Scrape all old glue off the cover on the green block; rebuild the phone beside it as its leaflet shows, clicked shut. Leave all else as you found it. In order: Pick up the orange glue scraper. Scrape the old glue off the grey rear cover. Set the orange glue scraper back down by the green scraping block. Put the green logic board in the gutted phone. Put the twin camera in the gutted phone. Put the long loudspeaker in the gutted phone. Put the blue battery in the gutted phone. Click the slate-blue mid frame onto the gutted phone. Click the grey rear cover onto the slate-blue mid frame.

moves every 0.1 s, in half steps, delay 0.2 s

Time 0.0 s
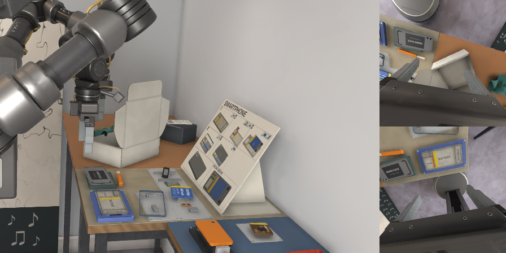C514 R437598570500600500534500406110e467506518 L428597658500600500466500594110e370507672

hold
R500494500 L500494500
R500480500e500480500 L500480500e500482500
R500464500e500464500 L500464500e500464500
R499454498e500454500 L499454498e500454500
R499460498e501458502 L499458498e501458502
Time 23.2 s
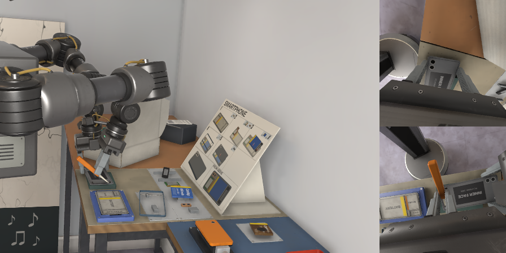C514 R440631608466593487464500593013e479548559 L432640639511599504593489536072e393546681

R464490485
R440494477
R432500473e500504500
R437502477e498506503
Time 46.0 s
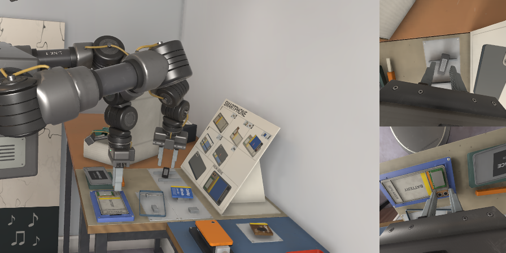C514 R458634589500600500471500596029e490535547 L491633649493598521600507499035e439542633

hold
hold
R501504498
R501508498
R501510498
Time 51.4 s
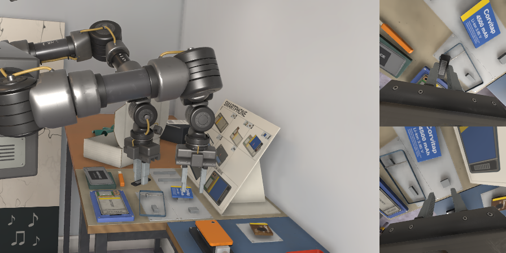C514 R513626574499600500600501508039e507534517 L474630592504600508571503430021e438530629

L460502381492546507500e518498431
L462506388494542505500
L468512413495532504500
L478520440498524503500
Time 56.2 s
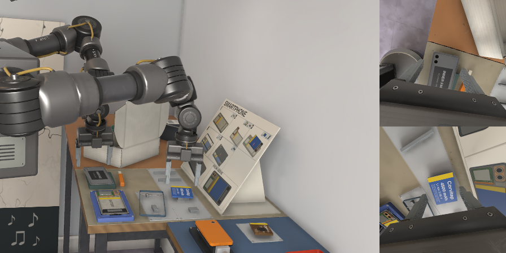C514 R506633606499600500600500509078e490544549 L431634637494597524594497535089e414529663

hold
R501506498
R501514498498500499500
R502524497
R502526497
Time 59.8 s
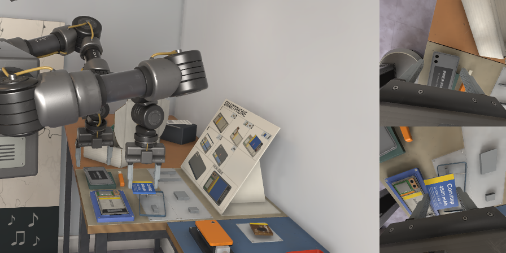C514 R477630585501600500598499522064e500536533 L431634637494597524594497535089e414529663

R445520460499494502500
R470524480
R489520492499498502500
R498512499
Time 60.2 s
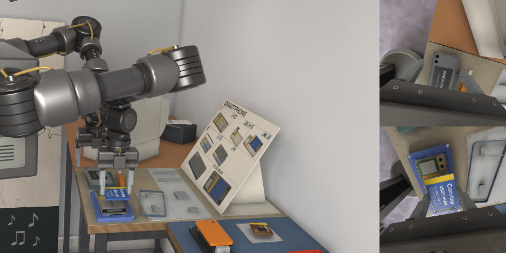C514 R459632572500600500596499529064e499536535 L431634636494597524594497535089e414530663

R500504500
hold
hold
R500502500
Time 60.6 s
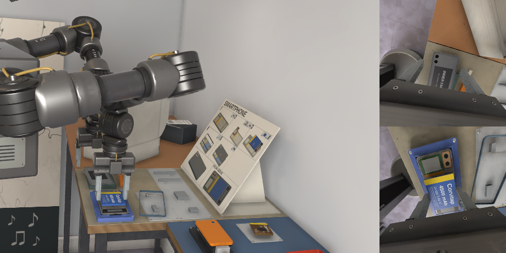C514 R457635571500600500595500530064e499538536 L431634637494597524594497535089e414530663

R501506498
R501510498
R501512498
R500510500
R500506500501500498510
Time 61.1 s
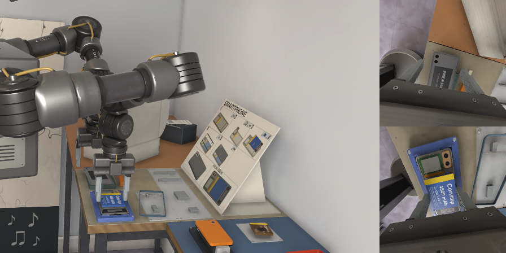C514 R457636570500600500595500530064e499539536 L431634636494597524594497535089e414530663

hold
hold
hold
hold
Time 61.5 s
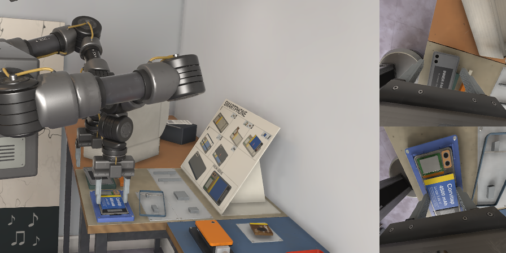C514 R457638570500600500595500530064e499540536 L431634636495597524594497535089e414529663

hold
hold
hold
hold
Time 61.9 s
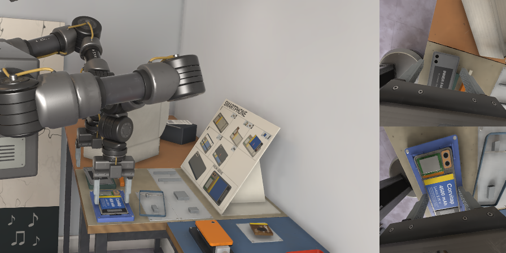C514 R457638570500600500595500530074e499541536 L431634636494597524594497535089e414530663

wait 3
R500494500
R500486500
R500476500500498500500
R500472500500496500500
R504472501500482500500
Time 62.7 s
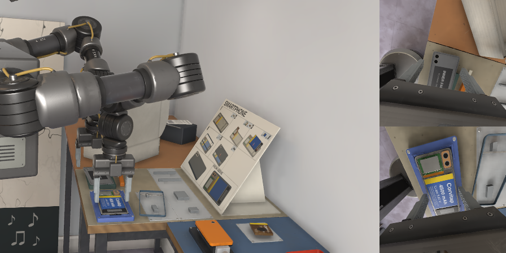C514 R457636570500600500595500530074e499540536 L431634637494597524594497535089e414530663

R512476504498466499513
R520484507498442499500e498474493
R524492508498426499500
R527498511500414500500
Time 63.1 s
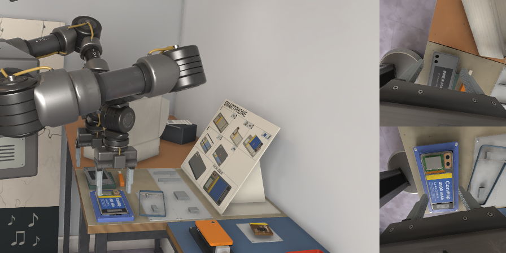C514 R459631571501600500589499546080e499535535 L431634636494597524594497535089e414530663

R530500510498410499500
R532500511498408499500
R532500511498408499500e498484496
R532500511500408500500
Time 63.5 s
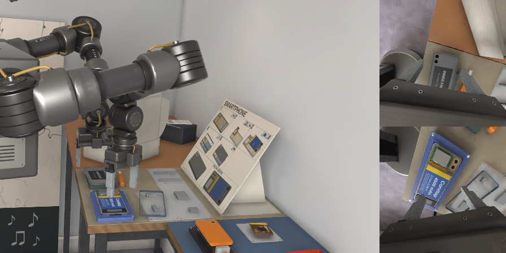C514 R465630573501600500547500588087e499532533 L431634636494597524594497535089e414530663

R529500512501408498500
R529500512501408498500
R530498513501408498500
R532498511501408498500e498482493
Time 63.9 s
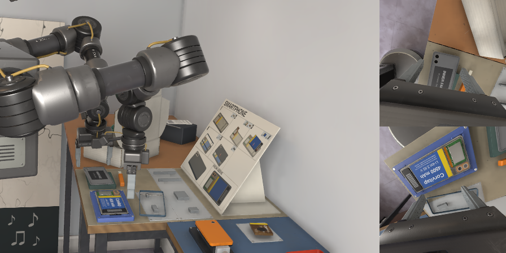C514 R471630575502600501483500599087e499530532 L431634637494597524594497535089e414529663

R529500512501408498500
R529500512501408498500
R529500512501408498500
R530500510501408498500
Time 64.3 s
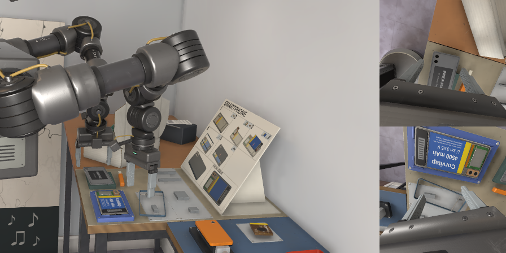C514 R477630578502600502427500568087e499527531 L431634636494597524594497535089e414530663

R527502511503412500500
R523506510502426501500e498494499
R520512507500442500500e496498505
R512514504501464498500e498504506
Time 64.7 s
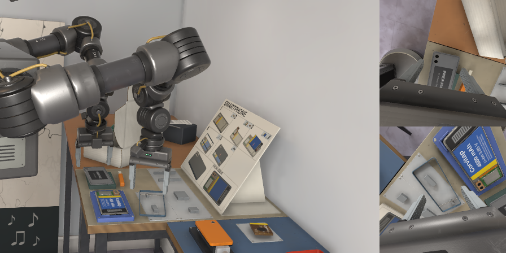C514 R483631580500600504401500512087e499526529 L431634636494597524594497535089e414530663

R504514501501482498500
R500508500
hold
hold
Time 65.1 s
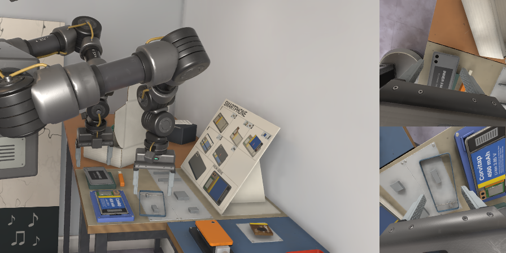C514 R485633581500600504401500490087e499526530 L431634637494597524594497535089e414529663

R500508500
R501516498
R503526500502498501500
R503530500
R502526501
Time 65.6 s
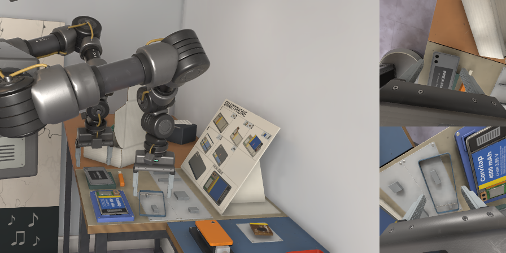C514 R485635581500600504401500490087e499528531 L431634636495597524594497535089e414530663

R500518500
hold
R498502499
hold
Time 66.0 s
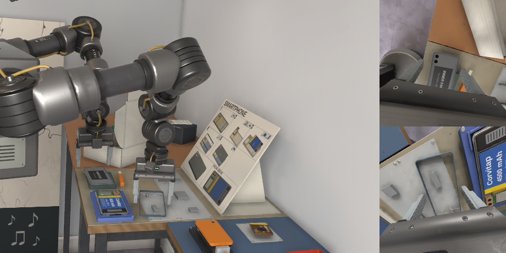C514 R485640581499600505401500489087e500532531 L431634636494597524594497535089e414530663

R500500500500500500482
hold
hold
hold
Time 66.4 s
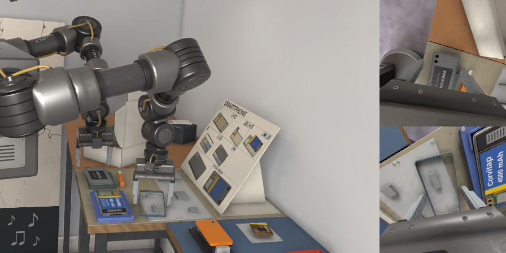C514 R485640581499600505401500489087e500532531 L431634636494597524594497535089e414530663

hold
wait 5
R500494500
R500486500
R500474500
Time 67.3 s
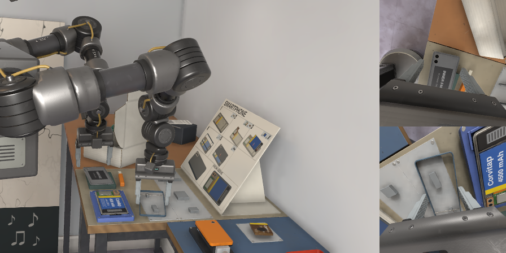C514 R485641581499600505401500489073e500532531 L431634636494597524594497535089e414530663

R498466499500502500500
R497462498500508500500
R494464498500518500500
R487474497500542500500
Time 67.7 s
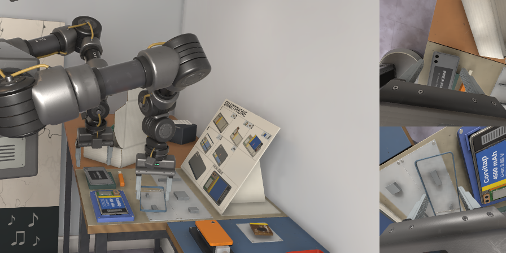C514 R485636581499600505401500489073e500529530 L431634637494597524594497535089e414530663

R478486493497564500500e496492502
R472494491497582500500e497500508
R470496490497592500500e498506509
R467500490499596502500e498510509
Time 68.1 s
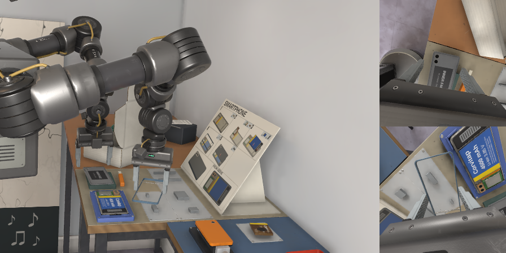C514 R483631580501600505401500517073e499526529 L431634636494597524594497535089e414530663

R466502489499598502500
R466500489499598502500
R466500489499598502500
R466500489499598502500
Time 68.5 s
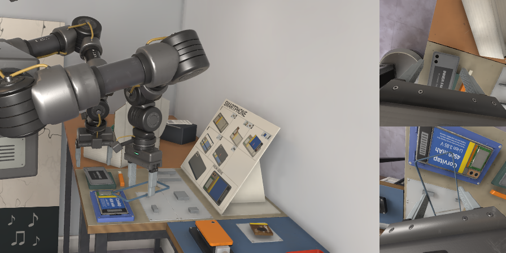C514 R476630578502600503433500574073e499528531 L431634636494597524594497535089e414530663

R467500490499598502500e496510512
R467500490499598502500e496508512
R466500489499598502500e497510510
R466500489500598503500e500516507
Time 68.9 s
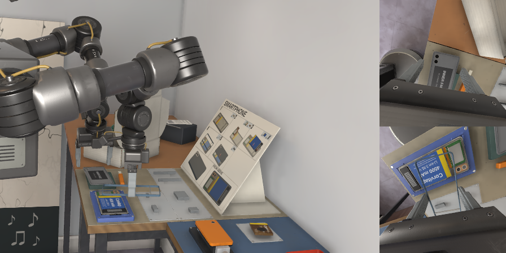C514 R469630576502600500496500600073e499530533 L431634636494597524594497535089e414530663

R464500491502598501500e500512507
R467500490502596501500e500514507
R469502491502592501500e498514509
R473510492500578503500e498518509
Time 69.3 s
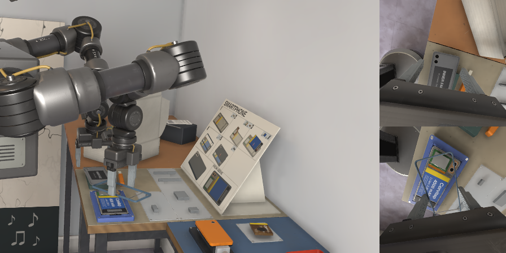C514 R463630574501600499554500584073e498533535 L431634637494597524594497535089e414530663

R481518495499558502500e496518512
R490522497500534500500
R496520499
hold
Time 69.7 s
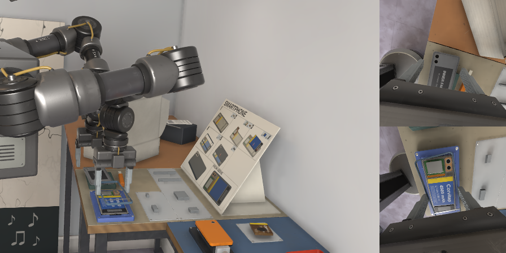C514 R457632573500600500593500536073e498536537 L431634636494597524594497535089e414530663

R498504499500500500500
hold
R500500500
hold
R500500500
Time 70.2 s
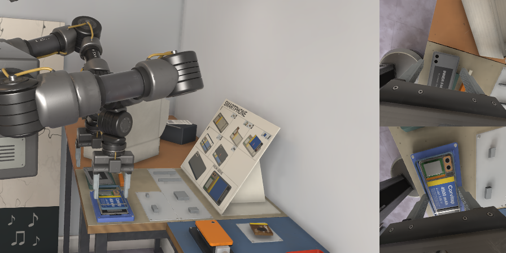C514 R456635572500600500595500530073e498539538 L431634636494597524594497535089e414530663

R501504498
R501508498500502500500
R501512498
R501510498
R500508500
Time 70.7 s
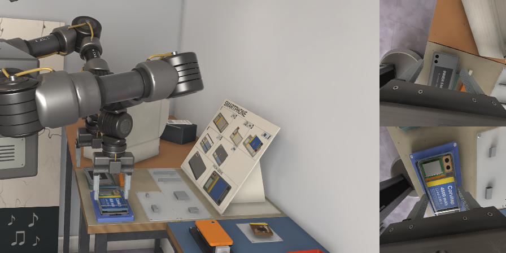C514 R457636572500600500596500530073e498539538 L431634636494597524594497535089e414530663

R500506500
hold
R500500500500500500510
R500500500
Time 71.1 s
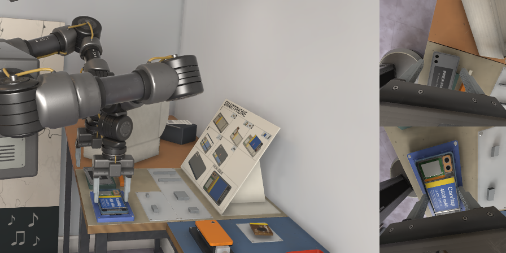C514 R457638572500600500596500530073e498541538 L431634636494597524594497535089e414530663

hold
hold
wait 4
R500494500
R500490500
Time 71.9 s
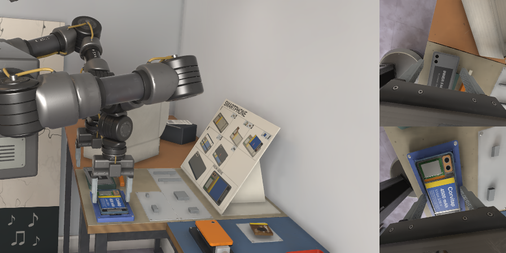C514 R457638572500600500596500530083e498541538 L431634636494597524594497535089e414530663

R500486500
R500488500500500500481
R500492500
hold
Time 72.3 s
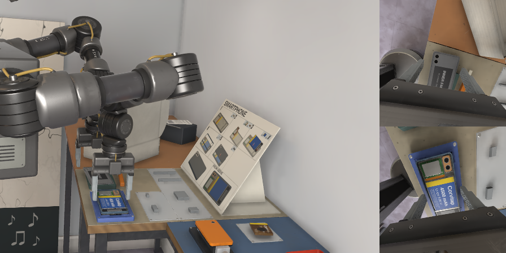C514 R457636572500600500596500530083e498540538 L431634636494597524594497535089e414530663

hold
hold
R498502499
R498504499
R500510500
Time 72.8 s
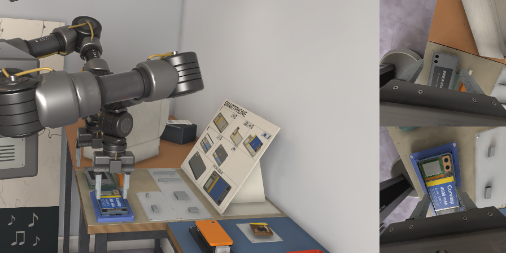C514 R457635572500600500596500530064e498539537 L431634636494597524594497535089e414530663

R500514500
R500516500
R500518500
R500522500
